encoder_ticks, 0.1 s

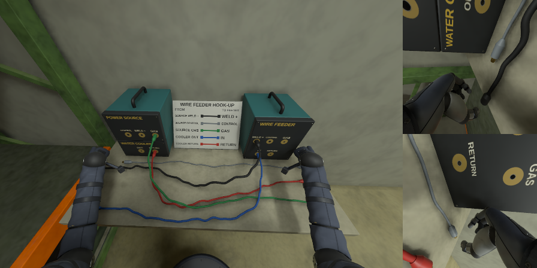R joints 13 23 12 92 -7 -60 -26, 558 -542 62, 4 -69 -72, 100 4 1, 21, tips 16 22 124, 15 72 126, 6 43 74, -10 40 66, -22 39 59. L joints 13 21 12 94 -12 -63 -22, 550 536 62, -1 69 -72, -100 -3 -1, 23, tips 16 -21 124, 15 -74 126, 6 -44 74, -10 -40 66, -22 -39 60. Torso joints 718. Base. Head 0 42. Camera 134 0 636, 74 0 -67, 0 -100 0
2191,2308,2189,3097,1967,1361,1753,21,16,22,124,15,72,126,6,43,74,-10,40,66,-22,39,59,2192,2287,2187,3112,1912,1327,1797,23,16,-21,124,15,-74,126,6,-44,74,-10,-40,66,-22,-39,60,718,0,0,2048,2048,2526

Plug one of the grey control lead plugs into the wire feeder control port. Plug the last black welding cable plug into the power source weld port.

2214,2297,2183,3072,1926,1356,1773,20,16,22,124,15,71,126,6,43,74,-10,40,65,-21,39,59,2207,2281,2187,3092,1876,1321,1816,22,16,-20,124,15,-72,126,6,-44,74,-10,-40,65,-21,-39,59,718,0,0,2048,2049,2525
